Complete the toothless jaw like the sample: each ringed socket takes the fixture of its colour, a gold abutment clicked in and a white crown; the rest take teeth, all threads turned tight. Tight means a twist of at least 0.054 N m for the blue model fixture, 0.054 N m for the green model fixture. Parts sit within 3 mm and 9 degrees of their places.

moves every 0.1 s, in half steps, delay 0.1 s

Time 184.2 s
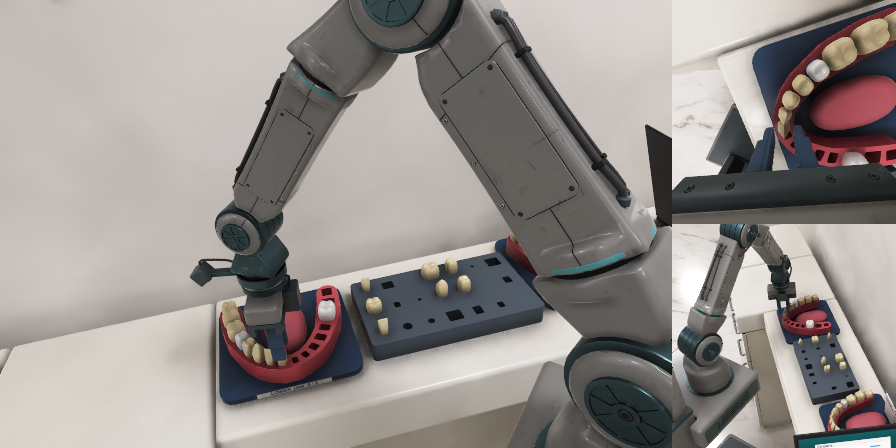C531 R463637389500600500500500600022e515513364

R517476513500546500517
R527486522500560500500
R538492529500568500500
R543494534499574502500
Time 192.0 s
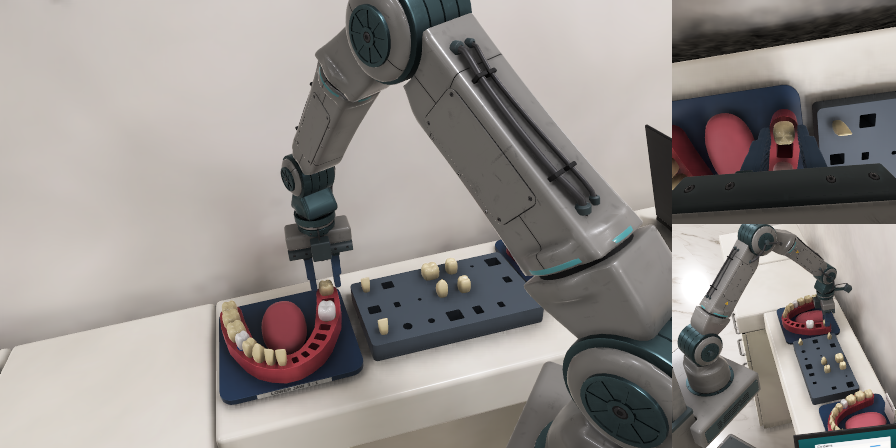C531 R479642430500600500599500515033e514522376

R528460505500530500500
R554472508500548500510
R577486512500562500500
R595494517500572500500
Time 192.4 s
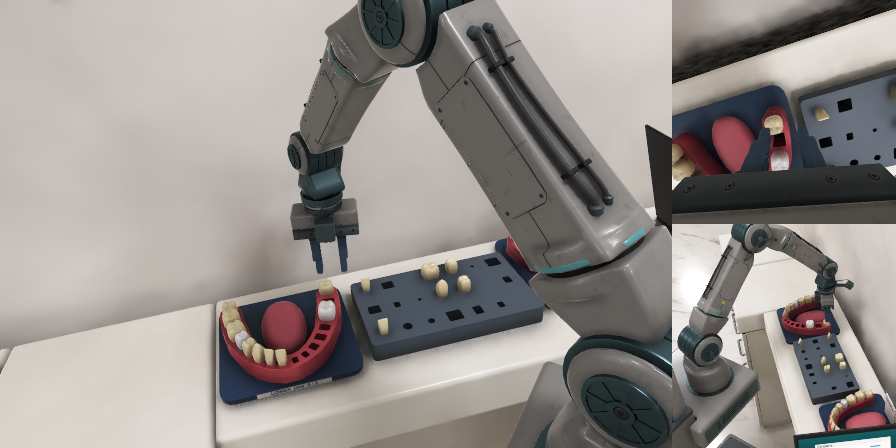C531 R485634431500600500600500495038e518517373

R601498517500576500500
R601500517500578500500
R601502517500580500500
R593500517500578500500
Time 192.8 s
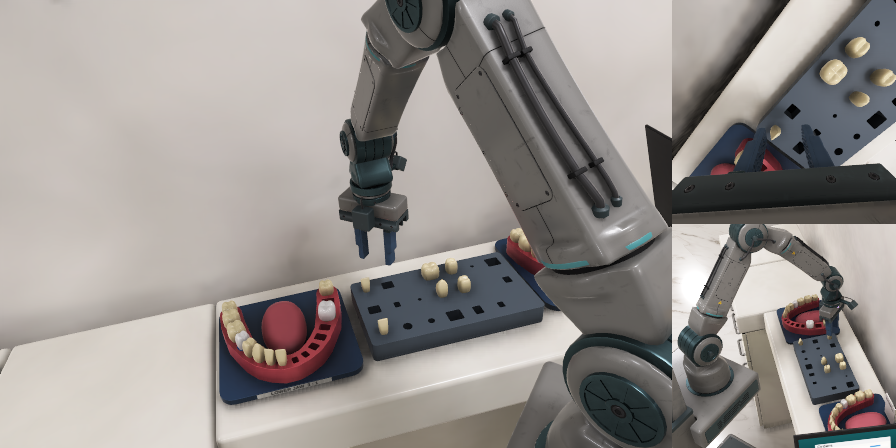C531 R507633435500600500581500441043e523514372

R581500513500574500500
R565502511500566500500
R547506509500554500500
R528506505500538500500
